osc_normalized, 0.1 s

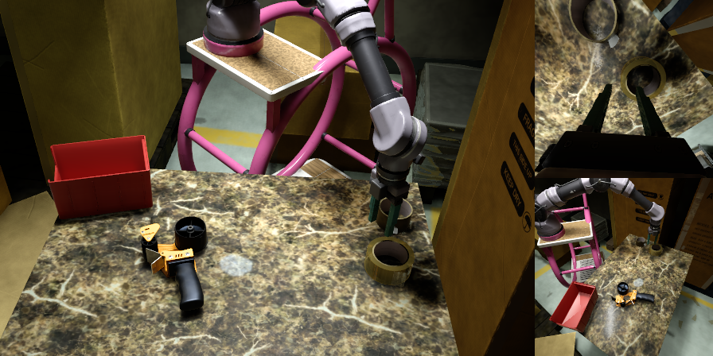R 394 630 104, 0 0 -100, 17 98 0, 44. Camera 1248 1140 1015, -54 -56 -64, -74 67 3

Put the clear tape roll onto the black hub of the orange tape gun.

[0.000, 0.001, -0.046, 0.000, 0.000, 0.000, -0.10]
